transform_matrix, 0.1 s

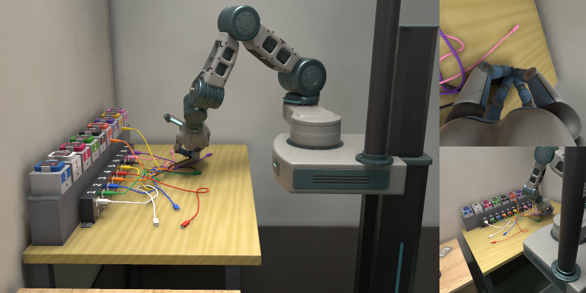R 432 -252 35, 12 -69 -72, -94 -31 14, 10, tips 0 -17 157, 8 0 160, 0 11 160, -10 0 160. Base. Camera 267 1257 479, 5 -96 -27, -100 -5 0
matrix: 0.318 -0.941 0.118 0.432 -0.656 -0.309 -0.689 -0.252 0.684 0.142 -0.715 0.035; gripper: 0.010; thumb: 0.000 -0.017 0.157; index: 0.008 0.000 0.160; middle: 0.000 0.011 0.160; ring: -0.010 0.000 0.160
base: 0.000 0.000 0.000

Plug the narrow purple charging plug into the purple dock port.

matrix: 0.318 -0.941 0.117 0.432 -0.656 -0.307 -0.689 -0.252 0.684 0.143 -0.715 0.044; gripper: 0.000; thumb: 0.000 -0.009 0.154; index: -0.007 0.000 0.150; middle: 0.000 -0.007 0.150; ring: 0.007 0.000 0.150
